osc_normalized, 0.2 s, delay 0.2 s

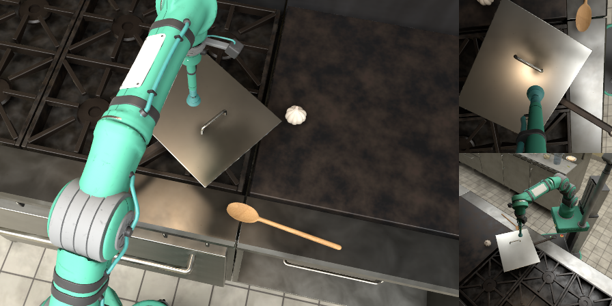R 558 396 207, 0 1 -100, -66 -76 0, 40. Camera 303 -109 1134, 25 34 -91, 84 -54 2

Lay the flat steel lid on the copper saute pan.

[-0.003, -0.004, 0.003, 0.000, 0.000, 0.000, -1.00]
